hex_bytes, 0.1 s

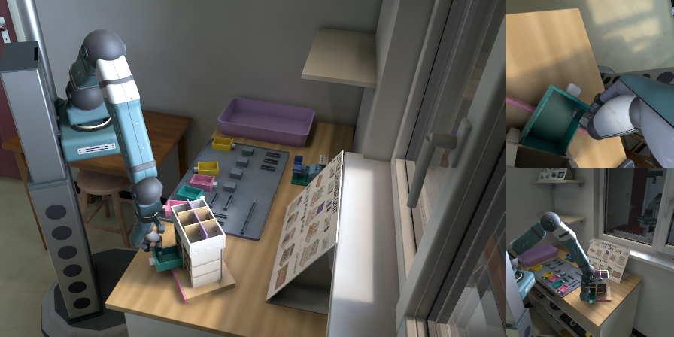R -230 894 883, 49 83 27, -84 53 -8, 0, tips 34 51 118, 20 48 122, 6 41 64. Base. Camera 948, 3 56 83, 100 -5 0

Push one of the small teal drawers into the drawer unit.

7FA7E2819800800800FFF8327D48177FE80E80A800800800800800800
